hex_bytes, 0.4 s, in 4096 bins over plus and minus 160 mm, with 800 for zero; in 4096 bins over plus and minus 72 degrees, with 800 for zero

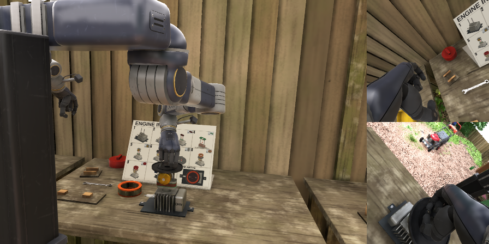R -26 370 1027, 0 100 0, 14 0 -99, 3, tips 17 30 107, 19 54 109, 7 43 74, -10 40 66, -21 39 60. L -477 221 1211, 0 100 0, -10 0 -100, 33, tips 15 -14 109, 15 -80 110, 6 -43 74, -10 -41 66, -22 -40 59. Base. Camera 533, 1 18 98, 100 -3 0

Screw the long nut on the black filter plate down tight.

7FC7FB8028047FE80EFFF82992A73F8437127168017F77CB8018047CE8078097C27FE7FB803800800800A81800800800800800800800800800800800800800800800800800800
